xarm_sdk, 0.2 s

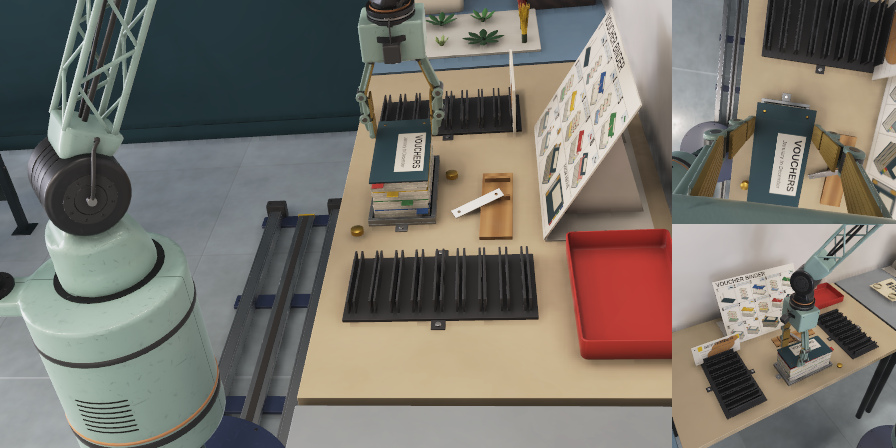R 429 -494 120, 7 0 -100, 1 -100 0, 110. Camera -1107 -678 942, 81 19 -56, 13 -98 -13
arm.set_servo_cartesian([429.4, -494.5, 120.2, -179.9, -4.0, 0.4])
arm.set_gripper_position(531)

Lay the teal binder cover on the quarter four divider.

arm.set_servo_cartesian([430.1, -493.6, 115.2, -179.8, -2.2, 0.4])
arm.set_gripper_position(474)
